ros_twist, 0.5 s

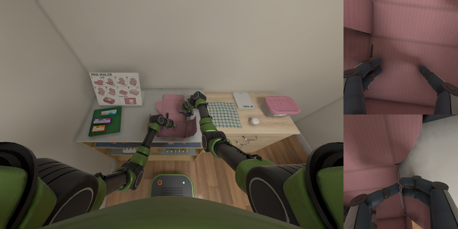R 635 -125 911, -3 0 -100, -9 -100 1, 0, tips 0 -8 128, 12 7 129, -12 8 130. L 542 33 881, 29 3 -96, -1 -100 -4, 80, tips 0 49 145, 12 -48 146, -12 -48 146. Base. Head 0 57. Camera 101 0 1753, 54 0 -84, 0 -100 0

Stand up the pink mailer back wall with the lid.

right_twist: {linear: {x: -0.072, y: 0.004, z: 0.011}, angular: {x: -0.04, y: -0.70, z: 0.00}}
right_gripper: {position: 0.000}
right_thumb: {thumb_x: 0.000, thumb_y: 0.000, thumb_z: 0.000}
right_index: {index_x: 0.000, index_y: 0.000, index_z: 0.000}
right_middle: {middle_x: 0.000, middle_y: -0.002, middle_z: 0.001}
left_twist: {linear: {x: 0.000, y: 0.000, z: 0.000}, angular: {x: 0.00, y: 0.00, z: 0.00}}
left_gripper: {position: 0.084}
left_thumb: {thumb_x: 0.000, thumb_y: 0.002, thumb_z: -0.001}
left_index: {index_x: 0.000, index_y: 0.000, index_z: 0.000}
left_middle: {middle_x: 0.000, middle_y: 0.000, middle_z: 0.000}
cmd_vel: {linear: {x: 0.000, y: 0.000}, angular: {z: 0.000}}
head: {pan: 0.00, tilt: 0.00}
